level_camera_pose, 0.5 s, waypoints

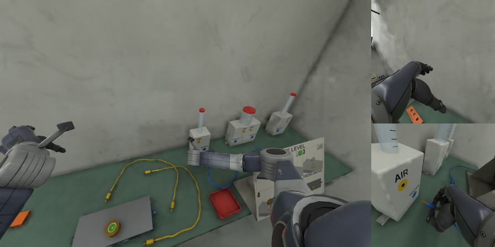R 128 655 512, -7 92 38, 92 -9 38, 3, tips 20 33 106, 19 58 107, 7 45 63, -10 43 56, -22 42 50. L -471 315 319, -34 73 60, 78 57 -25, 96, tips 15 12 123, 21 -106 124, 4 -106 125, -13 -107 122, -28 -104 102. Base. Camera 704, 0 61 80, 100 0 0
R532664378493592538592491538003t500500500i500500500m500500500r500500500l500500500 L382579330466573560578557475096t500500500i500500500m500500500r500500500l500500500 B500500500

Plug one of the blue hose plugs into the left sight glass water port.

R536668382497592539595490531000t500508496i501491495m500501499r500501499
